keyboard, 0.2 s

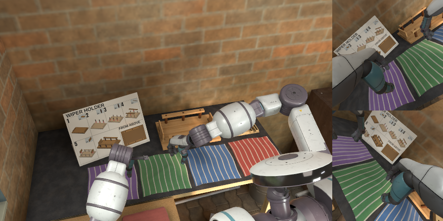R 50 1136 1014, -1 100 0, -64 -1 76, 52, tips 21 22 153, 30 94 155, 6 94 155. L -188 1116 927, 0 100 0, 17 0 -99, 52, tips 21 -22 153, 30 -94 155, 6 -94 154. Base. Camera 1261, -1 63 77, 100 1 0

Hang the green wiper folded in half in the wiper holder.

R> d5 f7 w5 e5 L> d19 f12 w16 e2 x1
